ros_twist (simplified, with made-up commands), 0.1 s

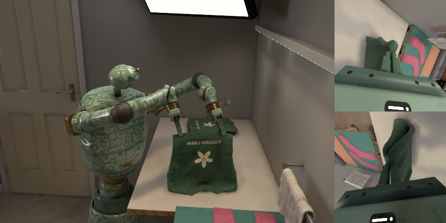R 462 105 1097, 49 -9 -87, -67 60 -44, 6. L 603 261 1097, 53 -1 -85, 67 -61 43, 5. Base. Camera 1455 -905 1708, -69 64 -33, 68 73 -1

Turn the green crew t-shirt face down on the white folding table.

right_twist: {linear: {x: -0.043, y: 0.034, z: -0.048}, angular: {x: 0.08, y: 0.07, z: 0.00}}
right_gripper: {position: 0.004}
left_twist: {linear: {x: -0.041, y: 0.038, z: -0.048}, angular: {x: 0.08, y: 0.06, z: 0.00}}
left_gripper: {position: 0.000}
cmd_vel: {linear: {x: 0.000, y: 0.000}, angular: {z: 0.00}}
